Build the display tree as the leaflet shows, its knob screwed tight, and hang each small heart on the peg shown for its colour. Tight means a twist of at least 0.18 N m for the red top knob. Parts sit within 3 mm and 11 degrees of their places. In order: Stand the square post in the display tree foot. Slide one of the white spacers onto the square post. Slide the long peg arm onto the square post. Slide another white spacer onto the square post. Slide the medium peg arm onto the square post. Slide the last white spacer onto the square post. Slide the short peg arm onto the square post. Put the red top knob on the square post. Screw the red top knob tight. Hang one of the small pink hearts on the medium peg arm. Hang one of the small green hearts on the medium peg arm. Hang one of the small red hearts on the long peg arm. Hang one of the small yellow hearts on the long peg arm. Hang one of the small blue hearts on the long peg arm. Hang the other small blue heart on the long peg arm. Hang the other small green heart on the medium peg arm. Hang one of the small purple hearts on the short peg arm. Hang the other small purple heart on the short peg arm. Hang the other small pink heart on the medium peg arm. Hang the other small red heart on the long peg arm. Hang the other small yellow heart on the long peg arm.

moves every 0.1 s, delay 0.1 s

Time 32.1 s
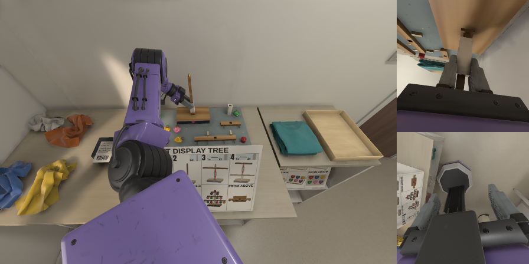C552 R597584237500600500554500416094e575516156 L494655417571570500500500600025e468561355 E557552

hold
hold
hold
hold
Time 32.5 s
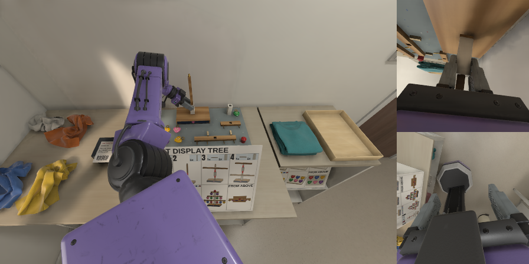C552 R597584237500600500554500416094e575516157 L494657417571570501499500600025e469563355 E557552

L499500500500500501514
hold
hold
hold
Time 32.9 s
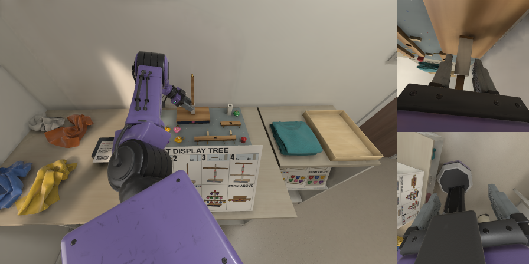C552 R597584237500600500554500416094e575516157 L494657417571571501499500600039e469563355 E557552

hold
hold
L485493499498498500500
L472487498494494500500
